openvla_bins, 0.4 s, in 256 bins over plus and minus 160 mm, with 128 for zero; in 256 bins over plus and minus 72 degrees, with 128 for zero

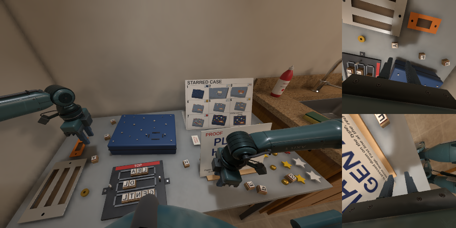R 183 246 460, -3 77 64, -9 63 -77, 30. L -358 102 521, 1 78 63, -15 -62 77, 35. Base. Camera 550, 0 -78 -62

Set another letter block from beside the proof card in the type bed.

184 133 125 132 182 179 69 128 128 128 128 128 128 80 128 128 128
